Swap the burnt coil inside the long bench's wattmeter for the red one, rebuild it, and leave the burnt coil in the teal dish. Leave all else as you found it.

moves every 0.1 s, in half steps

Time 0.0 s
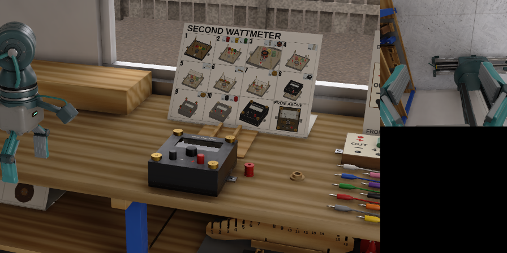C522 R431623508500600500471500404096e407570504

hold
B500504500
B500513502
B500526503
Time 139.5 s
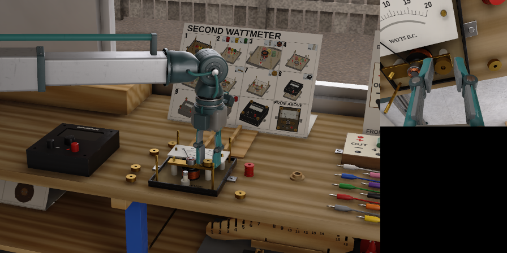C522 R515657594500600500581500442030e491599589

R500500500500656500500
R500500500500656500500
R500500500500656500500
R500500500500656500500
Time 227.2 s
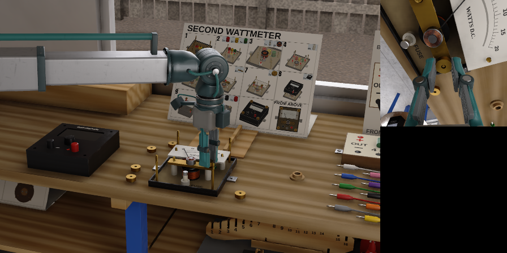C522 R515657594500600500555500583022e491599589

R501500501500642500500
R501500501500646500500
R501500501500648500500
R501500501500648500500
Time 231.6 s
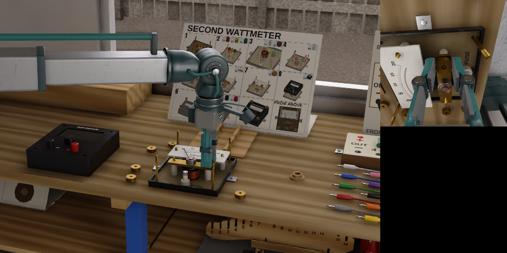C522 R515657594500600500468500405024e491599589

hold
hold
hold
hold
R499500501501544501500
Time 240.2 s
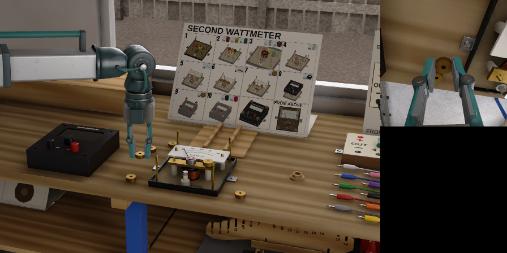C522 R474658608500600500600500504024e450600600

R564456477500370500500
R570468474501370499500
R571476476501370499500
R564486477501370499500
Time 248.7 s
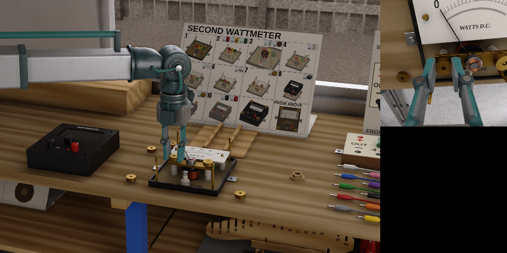C522 R495657601500600500590500456022e470599594

R500500500501658501500
R500500500501658501500
R500500500501656501500
R500500500501656501500
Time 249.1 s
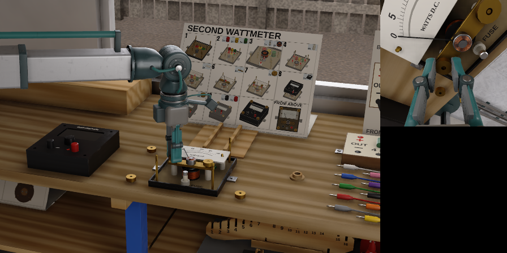C522 R495657601500600500521500402022e471599594

R500500500501656501500
R500500500501656501500
R500498500501656501500
R500498500500656500500
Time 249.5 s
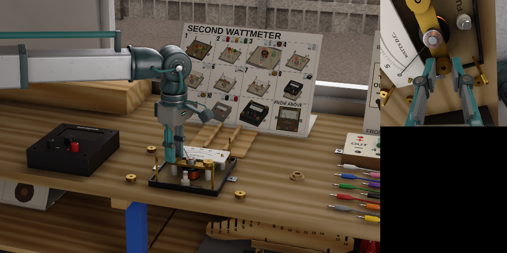C522 R495657601500600500446500416022e471599594

R500498500500656500500
R500498500500658500500
R500498500500658500500
R500498500500658500500
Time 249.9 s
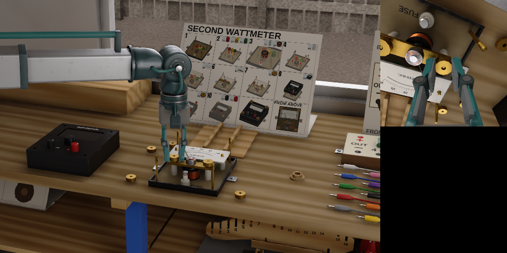C522 R495657601500600500400500501022e471599594

R500498500500656500500
R500498500500656500500
R500498500500648500510
R500498500500610500508
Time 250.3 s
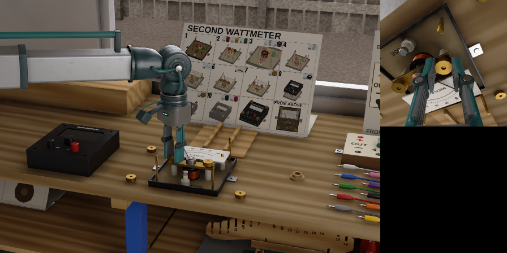C522 R495657601500600500437500577026e471599594

R500498500500566500500
hold
hold
R500500500500502500500
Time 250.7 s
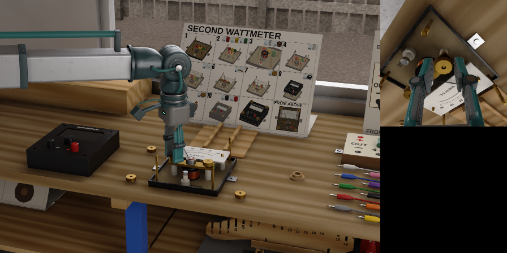C522 R495657601500600500453500588030e471599594

hold
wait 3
R500500500500450500500
R500500500500400500500
R500500500500360500500
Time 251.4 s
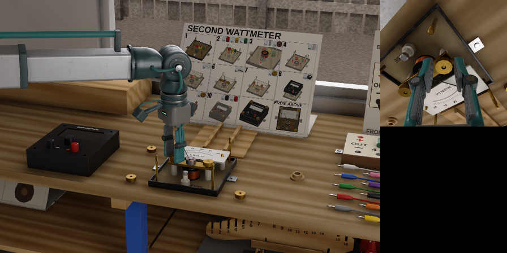C522 R495657601500600500435500576030e471599594

R500500500500348500500
R500500500500346500500
R500500500500344500500
R500500500500344500500
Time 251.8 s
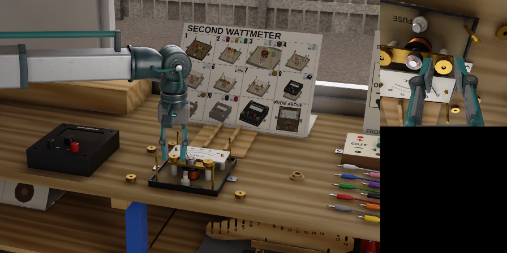C522 R495657601500600500400500498030e471599594

R500500500500344500500
R500500500500344500500
R500500500500344500500
R500500500500344500500
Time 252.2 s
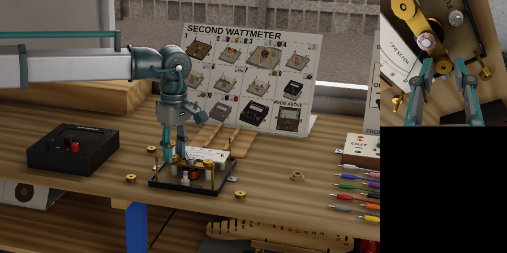C522 R495657601500600500439500421030e471599594

R500500500500344500500
R500500500500342500500
R500500500500342500500
R500500500500344500500
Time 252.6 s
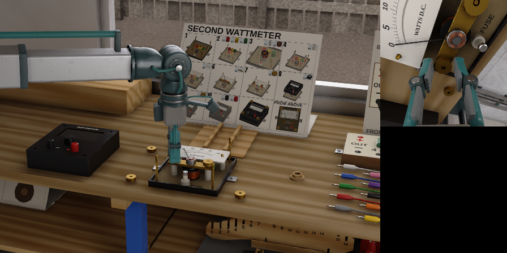C522 R495657601500600500513500401030e471599594

R500500500500344500500
R500500500500344500500
R500500500500344500500
R500500500500344500500
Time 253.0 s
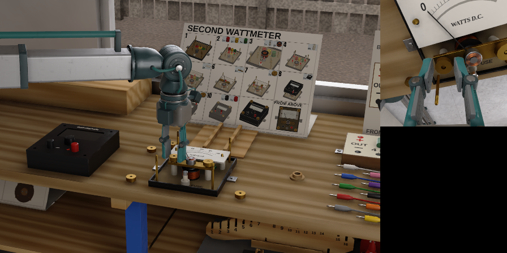C522 R495657601500600500591500458030e471599594

R500500500501344499500
R500500500501344499500
R500500500501344499500
R500500500499344499500
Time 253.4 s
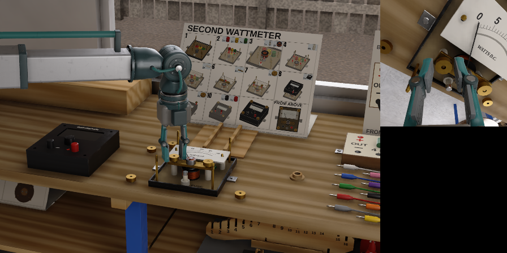C522 R495657601500600501590500545030e471599593

R500500500499350499483
R500500500500388500500
R500500500500442500500
R500500500500522500500
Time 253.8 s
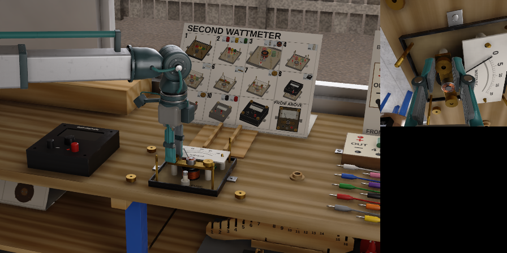C522 R495657601500600500541500591024e471599594

R500500500500588500500
R500500500500634500500
R500500500500650500500
R500500500500656500500
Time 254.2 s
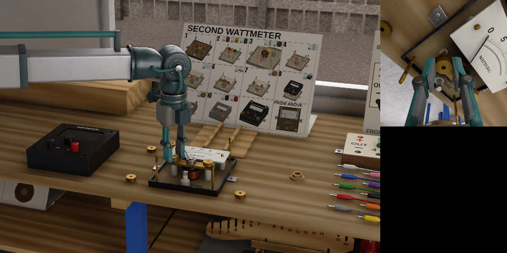C522 R495657601500600500585500552024e470599594

R500500500500656500500
R500500500500656500500
R500500500501656501500
R500500500501656501500
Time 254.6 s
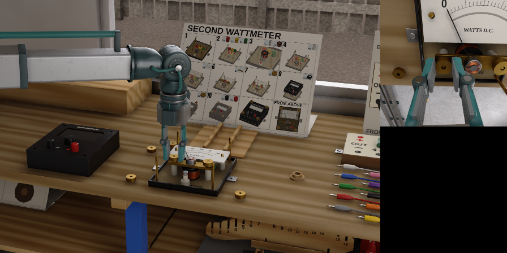C522 R495657601500600500594500466024e470599594

R500500500501658501500
R500500500501658501500
R500500500501656501500
R500500500501656501500
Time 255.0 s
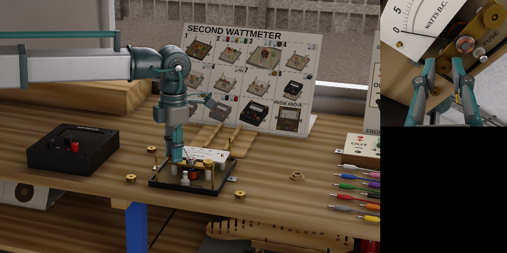C522 R495657601501600500532500405024e470599594

R500500500501656501500
R500500500501656501500
R500500500501656501500
R500500500500656500500
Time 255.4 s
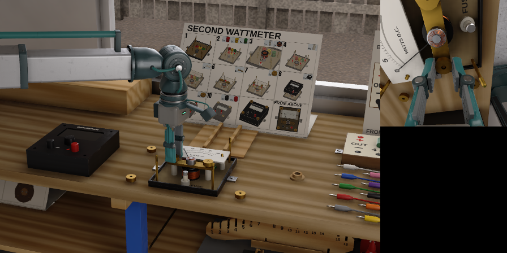C522 R495657601500600500446500416024e471599594

R500500500500658500500
R500500500500658500500
R500500500500658500500
R500500500500656500500
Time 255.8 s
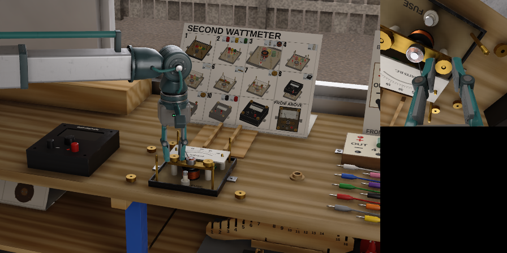C522 R495657601500600500400500490024e471599594

R500500500500656500500
R500500500500656500500
R500500500500648500510
R500500500500610500506
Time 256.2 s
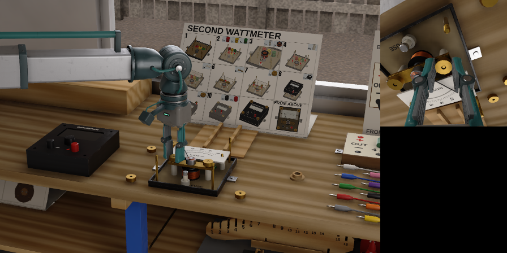C522 R495657601500600500429500571024e471599594

R500498500500558500500
R500500500500478500500
R500500500500412500500
R500500500500368500500
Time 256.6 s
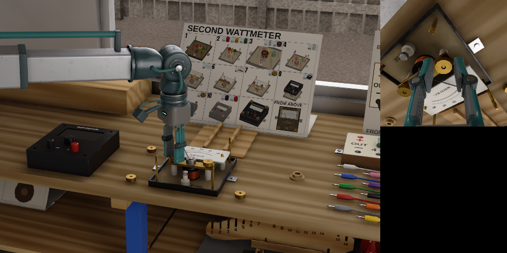C522 R495657601500600500441500581030e471599594

R500500500500350500500
R500500500500346500500
R500500500500344500500
R500500500500344500500
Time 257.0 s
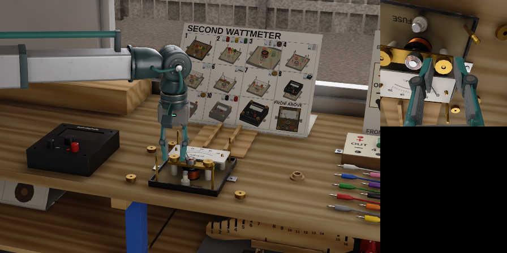C522 R495657601500600500400500499030e471599594

R500500500500344500500
R500500500500344500500
R500500500501344499500
R500500500501344499500
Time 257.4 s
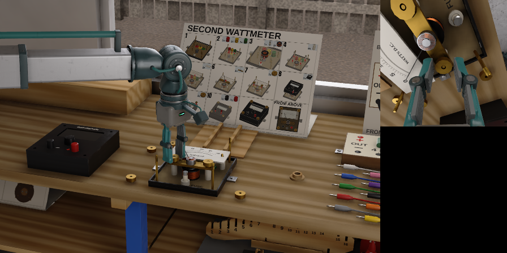C522 R495657601500600500439500421030e471599594

R500500500500344500500
R500500500500344500500
R500500500499344499500
R500500500500344500500
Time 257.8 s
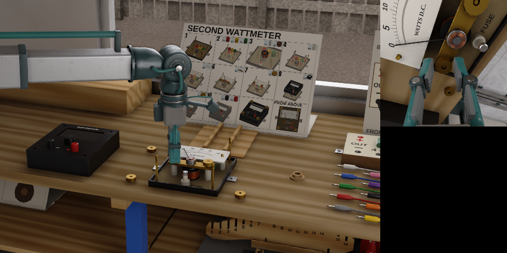C522 R495657601500600500523500403030e471599594

R500500500500342500500
R500500500500342500500
R500500500500344500500
R500500500500344500500
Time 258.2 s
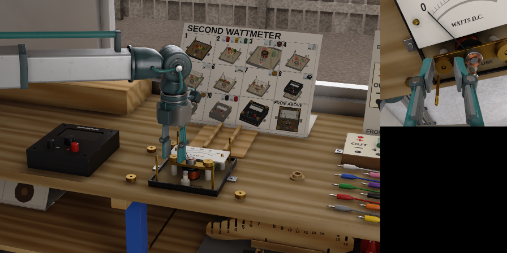C522 R495657601500600500591500458030e471599594

R500500500499344499500
R500500500501344499500
R500500500501344499500
R500500500500344500500
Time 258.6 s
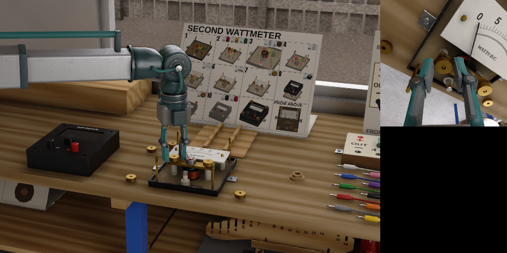C522 R495657601500600500594500534030e471599594

R500500500499352499483
R500500500500394500500
R500500500500442500500
hold
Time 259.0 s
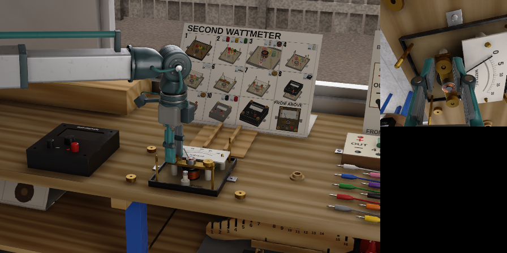C522 R495657601500600500543500590024e471599594

hold
hold
hold
hold
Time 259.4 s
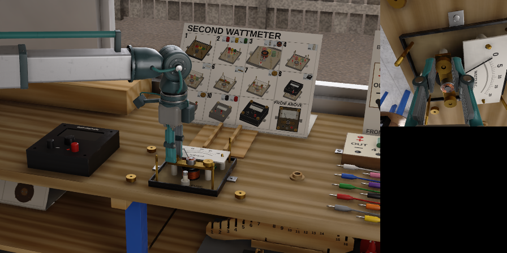C522 R495657601500600500540500591023e471599594

R500500500500548500500
R500500500500598500500
R500500500500636500500
R500500500500650500500
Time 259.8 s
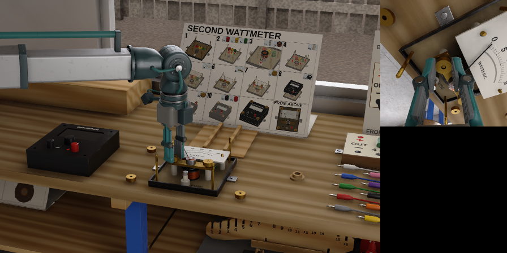C522 R495657601500600500574500567023e471599594

R500500500500652500500
R500500500500654500500
R500500500500654500500
R500500500500654500500
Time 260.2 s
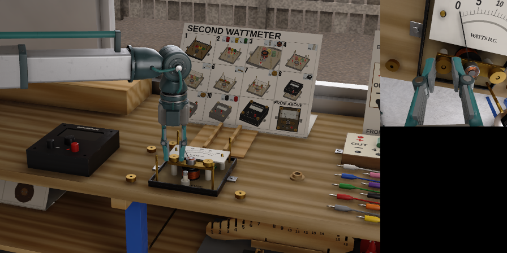C522 R495657601500600500600500497023e471599594

R500500500500654500500
R500500500500654500500
R500500500500654500500
R500500500500654500500
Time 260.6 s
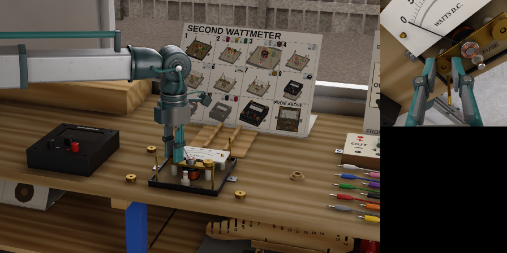C522 R495657601500600500552500415023e470599594

R500498500500654500500
R500498500501654501500
R500498500501654501500
R500498500500654500500
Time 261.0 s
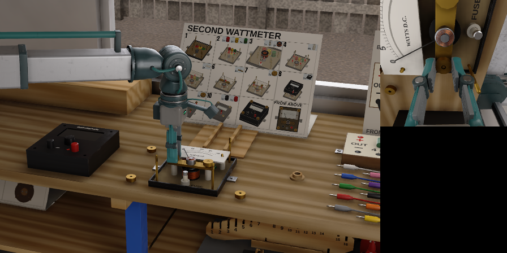C522 R495657601500600500478500403023e471599594

R500498500500654500500
R500498500500654500500
R500498500500656500500
R500498500500658500500
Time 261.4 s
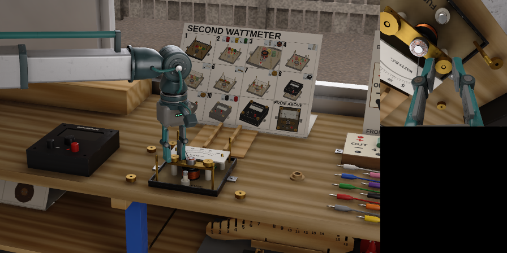C522 R495657601500600500407500464024e471599594

R500500500500658500500
R500500500500648500500
R500500500500608500500
hold
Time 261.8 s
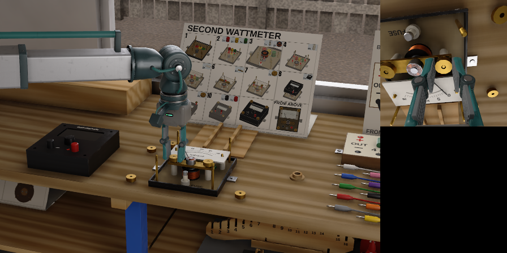C522 R495657601500600500410500543024e471599594

R500500500500524500500
hold
hold
hold
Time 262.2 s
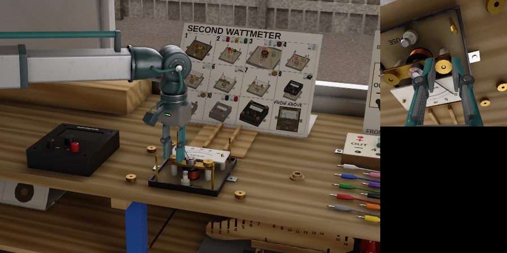C522 R495657601500600500415500552023e471599594

R500500500500500500510
R500500500500500500507
hold
hold
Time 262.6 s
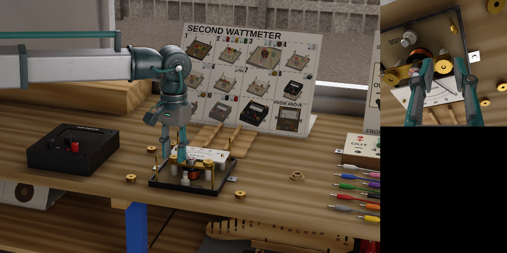C522 R495657601500600500415500553030e471599594

R500492500
R500478500
R491462503500484500500
R474446508500456500500
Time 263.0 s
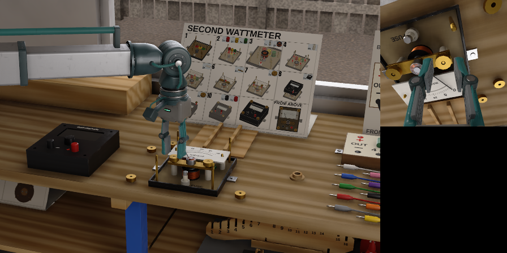C522 R494653601500600500413500549030e470597594

R445446517500430500500
R409456529500416500500
R380470540500412500508
R363484546500410500500
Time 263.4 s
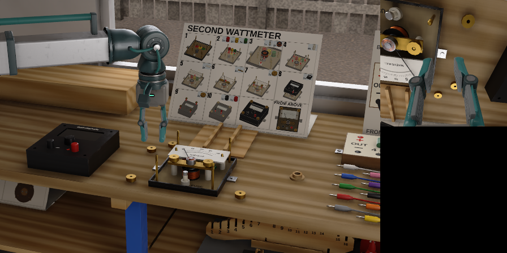C522 R479646606500600500400500504032e458590597

R358494545500410500500
R356500547500410500500
R356500547500410500500
R358500545500410500500
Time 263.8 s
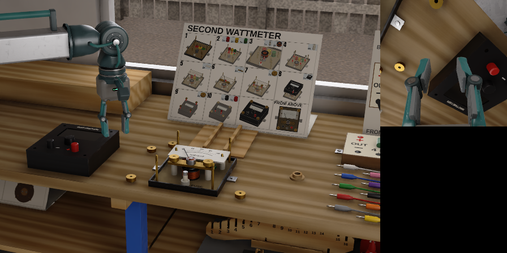C522 R458646613501600500408501460038e435589603

R361500546500410500500
R365502544500410503500
R380506540500412503500
R403514532500412503500
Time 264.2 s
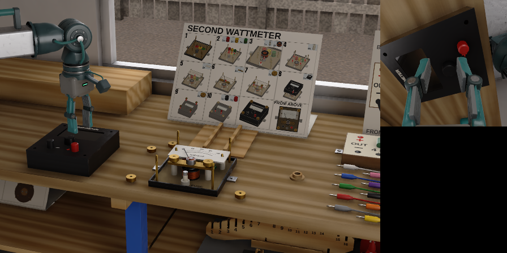C522 R433646621500600500446500416038e413589608

R436516520500426500500
R466512511500454500500
hold
hold
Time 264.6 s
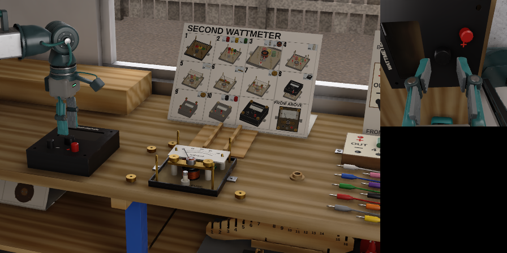C522 R427648623500600500470500405038e405591610

hold
hold
R501522501
R501542501
R501550501
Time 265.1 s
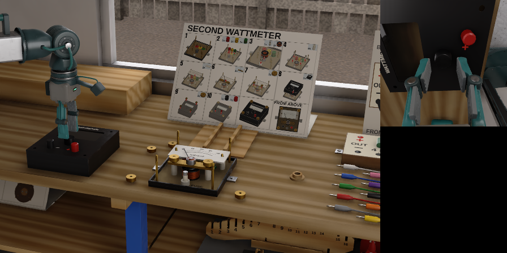C522 R427652623500600500470500405038e406593610

R500540500
R500522500
hold
hold
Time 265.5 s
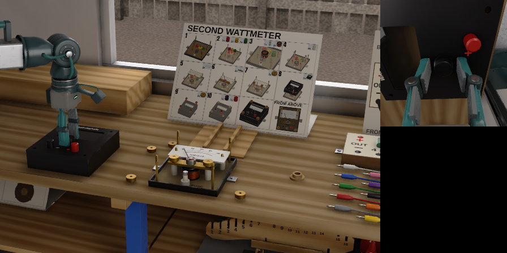C522 R427656623500600500470500405038e406598610

R500500500500498500472
hold
hold
hold
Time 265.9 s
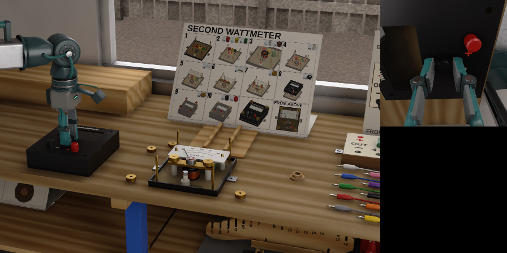C522 R427656623500600500470500404027e406598610

hold
hold
hold
hold
R500494500
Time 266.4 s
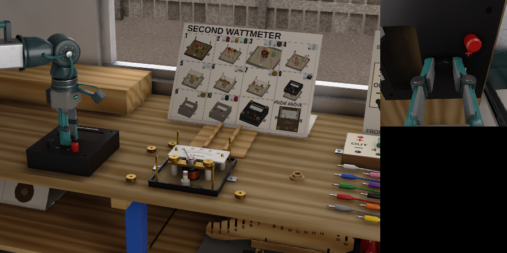C522 R427656623500600500470500404026e406598610

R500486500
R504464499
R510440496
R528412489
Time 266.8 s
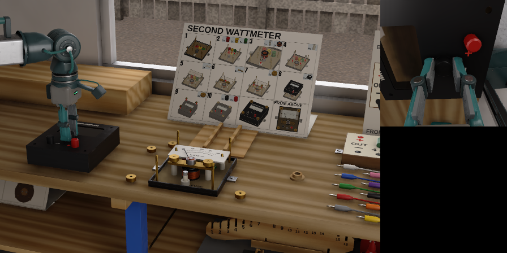C522 R428653623500600500470500404026e406594610

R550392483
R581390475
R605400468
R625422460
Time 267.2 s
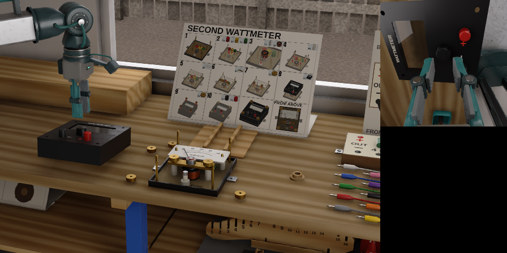C522 R439634619500600500470500404027e417579608

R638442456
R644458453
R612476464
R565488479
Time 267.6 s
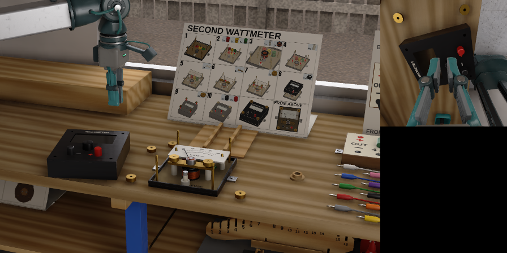C522 R459626613500600500470500404010e439571602

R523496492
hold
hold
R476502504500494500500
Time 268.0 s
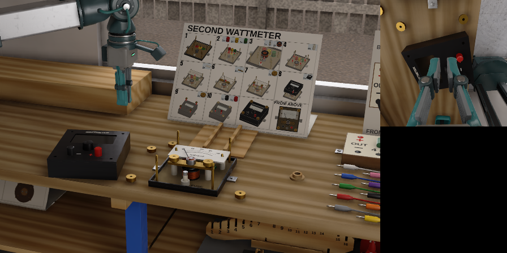C522 R465625611500600500470500404010e441571602

R446506510500488500528
R409520515500484500500
R388542519500482500500
R394576516500482500500
